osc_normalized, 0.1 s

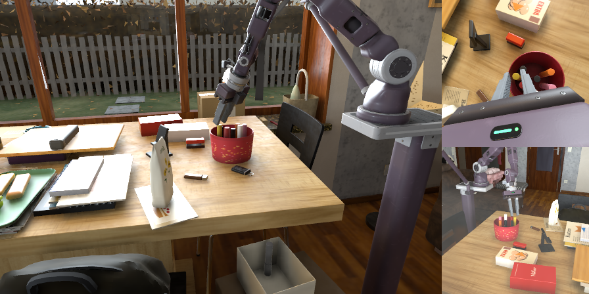R 487 -319 912, 26 -38 -89, -83 -56 0, 26. Camera 697 666 1211, -19 -91 -37, -98 21 -1

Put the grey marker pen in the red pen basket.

[-0.009, 0.037, 0.096, 0.009, 0.012, -0.006, 0.53]
